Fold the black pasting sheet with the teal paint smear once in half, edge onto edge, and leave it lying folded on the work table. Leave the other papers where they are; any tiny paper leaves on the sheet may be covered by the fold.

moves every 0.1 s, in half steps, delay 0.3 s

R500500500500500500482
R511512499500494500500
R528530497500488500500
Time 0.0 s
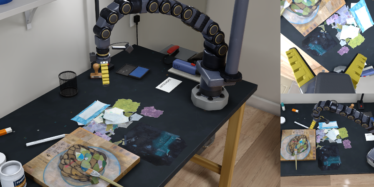C532 R470676562501600500481500598088e510617588

R547550495500478500500
R560566492500470500500
R570578491500466500500
R572582491500464500500
R572580491500464502500
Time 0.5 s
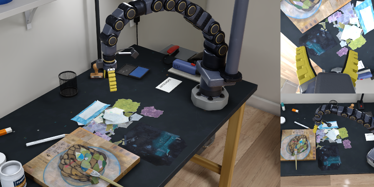C532 R478684561500600500469500595071e513616587

R572582493500464500500
R570582493500466500500
R570584491500466500500
R570586493500464500500
R567586494500464500500
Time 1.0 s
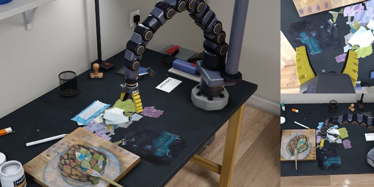C532 R497706559500600500440500580071e523620581

R555576493500470500500
R542560496500476500500
R522534495498486500500
R509514498
hold
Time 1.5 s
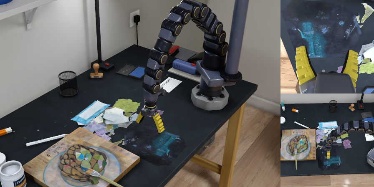C532 R514728557500600501419500558071e529632573

R500500500
hold
R501518504
R503548513
R504564517
R505562514
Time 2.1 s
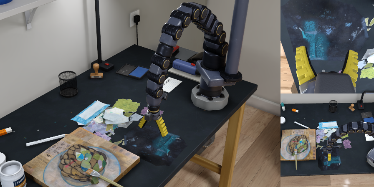C532 R516731557500600500416500555071e530636571

R502546507
R501530504
R500516500
hold
R500502500500500502497
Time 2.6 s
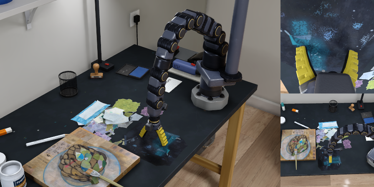C532 R517745560501600500416500555071e526647570

hold
R500502500500500500500
hold
hold
R495502503500500500490
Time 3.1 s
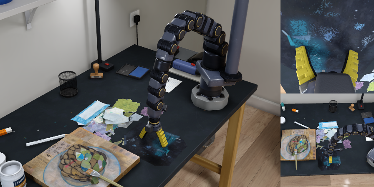C532 R517746560500600500416500555072e526649569

R490502506500500500490
R487504509500500500490
R485504511500498500490
R485502511500498500490
R487504509500500500490
